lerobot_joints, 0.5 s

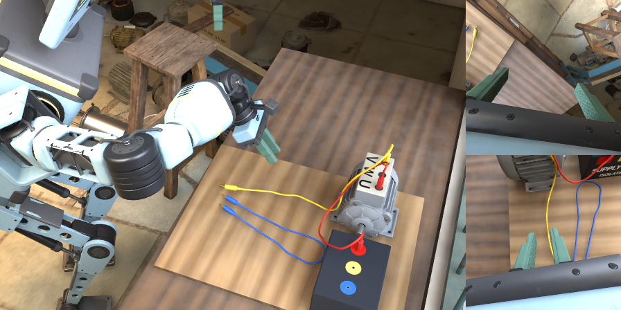R joints 150 43 -111 106 72 -78 -95, 621 -255 157, 52 -21 -83, -34 -94 2, 24. L joints 160 15 -91 73 -60 107 -118, 517 67 345, 0 0 -100, 0 100 0, 110. Torso joints 265. Base. Camera 437 -1160 1096, 7 69 -72, 99 -10 0
{"right_j1.pos": 150.4, "right_j2.pos": 42.9, "right_j3.pos": -110.6, "right_j4.pos": 106.3, "right_j5.pos": 71.8, "right_j6.pos": -78.4, "right_j7.pos": -95.3, "right_grip.pos": 22, "left_j1.pos": 160.2, "left_j2.pos": 15.2, "left_j3.pos": -90.6, "left_j4.pos": 72.6, "left_j5.pos": -59.7, "left_j6.pos": 107.2, "left_j7.pos": -118.0, "left_grip.pos": 100, "t1.pos": 265.4, "forward.pos": 0.0, "left.pos": 0.0, "turn_left.pos": 0.0}

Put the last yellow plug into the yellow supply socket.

{"right_j1.pos": 144.9, "right_j2.pos": 45.8, "right_j3.pos": -107.2, "right_j4.pos": 104.7, "right_j5.pos": 99.0, "right_j6.pos": -83.1, "right_j7.pos": -104.8, "right_grip.pos": 22, "left_j1.pos": 160.3, "left_j2.pos": 15.1, "left_j3.pos": -90.6, "left_j4.pos": 72.5, "left_j5.pos": -59.7, "left_j6.pos": 107.3, "left_j7.pos": -118.0, "left_grip.pos": 100, "t1.pos": 264.5, "forward.pos": -0.1, "left.pos": 0.0, "turn_left.pos": 0.0}
